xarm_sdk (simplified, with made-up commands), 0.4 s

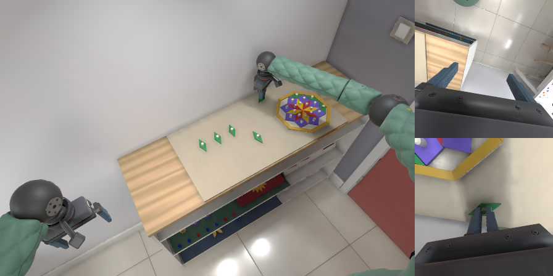R 913 -489 46, -1 0 -100, -33 94 0, 11. L 626 396 323, 0 0 -100, 0 100 0, 110. Base. Camera 263 186 990, 51 -26 -82, -55 -83 -8
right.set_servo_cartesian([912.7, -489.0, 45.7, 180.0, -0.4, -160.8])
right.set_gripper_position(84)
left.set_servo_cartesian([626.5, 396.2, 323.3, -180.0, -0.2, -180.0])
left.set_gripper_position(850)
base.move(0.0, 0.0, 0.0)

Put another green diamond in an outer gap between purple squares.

right.set_servo_cartesian([865.4, -527.8, 70.1, 179.8, -0.3, -165.5])
right.set_gripper_position(0)
left.set_servo_cartesian([626.4, 397.0, 323.0, -180.0, -0.1, -180.0])
base.move(-0.1, -0.1, 0.0)
